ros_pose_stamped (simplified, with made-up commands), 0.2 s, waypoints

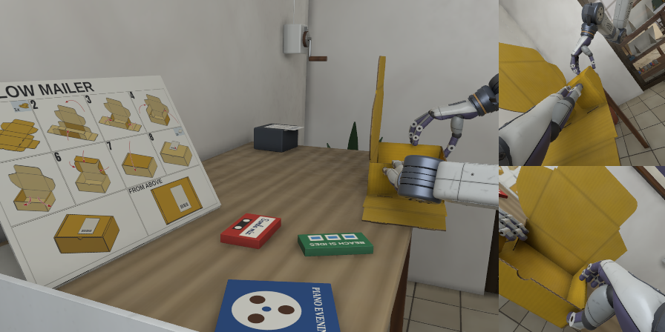R 512 -108 862, 32 1 -95, 95 6 32, 66, tips 15 7 125, 21 85 126, 3 92 125, -12 85 121, -27 87 109. L 533 148 776, 11 -52 -85, -17 83 -53, 30, tips 57 -104 74, 27 -144 95, 4 -153 102, -17 -148 93, -38 -120 89. Base. Camera 484 1091 1079, 40 -89 -24, -91 -41 0
right_pose: {position: {x: 0.5120, y: -0.1083, z: 0.8624}, orientation: {x: 0.677, y: 0.718, z: 0.116, w: 0.113}}
right_gripper: {position: 0.0661}
right_thumb: {thumb_x: 0.0151, thumb_y: 0.0072, thumb_z: 0.1247}
right_index: {index_x: 0.0212, index_y: 0.0851, index_z: 0.1256}
right_middle: {middle_x: 0.0033, middle_y: 0.0915, middle_z: 0.1245}
right_ring: {ring_x: -0.0124, ring_y: 0.0847, ring_z: 0.1214}
right_little: {little_x: -0.0274, little_y: 0.0872, little_z: 0.1092}
left_pose: {position: {x: 0.5333, y: 0.1478, z: 0.7764}, orientation: {x: -0.098, y: 0.956, z: -0.274, w: 0.029}}
left_gripper: {position: 0.0302}
left_thumb: {thumb_x: 0.0571, thumb_y: -0.1036, thumb_z: 0.0740}
left_index: {index_x: 0.0269, index_y: -0.1443, index_z: 0.0952}
left_middle: {middle_x: 0.0044, middle_y: -0.1533, middle_z: 0.1019}
left_ring: {ring_x: -0.0168, ring_y: -0.1475, ring_z: 0.0934}
left_little: {little_x: -0.0383, little_y: -0.1202, little_z: 0.0888}
base: {forward: 0.0000, left: 0.0000, turn_left: 0.000}

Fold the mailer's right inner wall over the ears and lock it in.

right_pose: {position: {x: 0.5127, y: -0.1061, z: 0.9035}, orientation: {x: 0.664, y: 0.730, z: 0.119, w: 0.109}}
right_gripper: {position: 0.0699}
right_thumb: {thumb_x: 0.0148, thumb_y: 0.0046, thumb_z: 0.1247}
right_index: {index_x: 0.0211, index_y: 0.0887, index_z: 0.1256}
right_middle: {middle_x: 0.0036, middle_y: 0.0887, middle_z: 0.1252}
right_ring: {ring_x: -0.0124, ring_y: 0.0892, ring_z: 0.1214}
right_little: {little_x: -0.0274, little_y: 0.0911, little_z: 0.1082}
left_pose: {position: {x: 0.5345, y: 0.1483, z: 0.7717}, orientation: {x: -0.098, y: 0.958, z: -0.267, w: 0.029}}
left_gripper: {position: 0.0277}
left_thumb: {thumb_x: 0.0553, thumb_y: -0.1044, thumb_z: 0.0743}
left_index: {index_x: 0.0285, index_y: -0.1401, index_z: 0.1006}
left_middle: {middle_x: 0.0044, middle_y: -0.1534, middle_z: 0.1018}
left_ring: {ring_x: -0.0189, ring_y: -0.1402, ring_z: 0.1018}
left_little: {little_x: -0.0415, little_y: -0.1248, little_z: 0.0807}
